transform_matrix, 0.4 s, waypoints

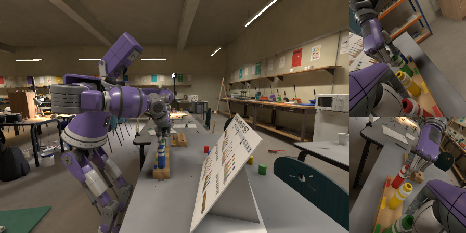R 455 -193 945, -1 -1 -100, 12 99 -1, 14, tips 14 25 124, 16 66 125, 7 43 66, -10 41 58. L 421 -36 945, 1 1 -100, -25 97 1, 14, tips 16 -26 124, 16 -66 126, 6 -44 65, -10 -41 57. Base. Camera 642 -903 1181, -17 97 -15, 99 17 -1
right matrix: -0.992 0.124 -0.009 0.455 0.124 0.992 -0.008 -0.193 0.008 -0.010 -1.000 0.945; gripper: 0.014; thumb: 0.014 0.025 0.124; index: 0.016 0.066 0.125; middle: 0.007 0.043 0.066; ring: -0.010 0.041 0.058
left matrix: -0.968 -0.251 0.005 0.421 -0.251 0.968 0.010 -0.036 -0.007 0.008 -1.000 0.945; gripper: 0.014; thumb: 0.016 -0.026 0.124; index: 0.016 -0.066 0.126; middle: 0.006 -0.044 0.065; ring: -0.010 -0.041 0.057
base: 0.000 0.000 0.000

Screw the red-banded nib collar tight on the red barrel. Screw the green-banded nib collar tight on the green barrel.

right matrix: -0.696 0.718 -0.008 0.454 0.718 0.696 -0.007 -0.193 0.001 -0.010 -1.000 0.945; gripper: 0.000; thumb: 0.018 0.042 0.119; index: 0.018 0.049 0.120; middle: 0.007 0.043 0.064; ring: -0.010 0.041 0.057
left matrix: -0.921 0.389 0.004 0.422 0.389 0.921 0.002 -0.036 -0.003 0.003 -1.000 0.945; gripper: 0.000; thumb: 0.017 -0.043 0.119; index: 0.018 -0.049 0.120; middle: 0.006 -0.044 0.063
